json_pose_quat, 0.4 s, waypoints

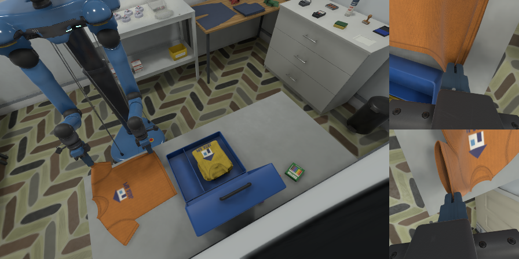R 579 -84 962, 40 5 -92, 91 12 40, 2. L 573 229 887, 26 3 -97, -96 -13 -26, 2. Base. Camera 1134 407 1823, -55 11 -83, 30 95 -8
{"right": {"position": [0.579, -0.084, 0.962], "rotation": [0.134, 0.644, 0.737, 0.153], "gripper": 0.002}, "left": {"position": [0.573, 0.229, 0.887], "rotation": [0.098, -0.748, 0.651, -0.087], "gripper": 0.002}, "base": [0.000, 0.000, 0.000]}

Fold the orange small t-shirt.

{"right": {"position": [0.571, -0.089, 0.991], "rotation": [0.155, 0.639, 0.732, 0.179], "gripper": 0.000}, "left": {"position": [0.557, 0.222, 0.902], "rotation": [0.116, -0.745, 0.649, -0.101], "gripper": 0.000}}
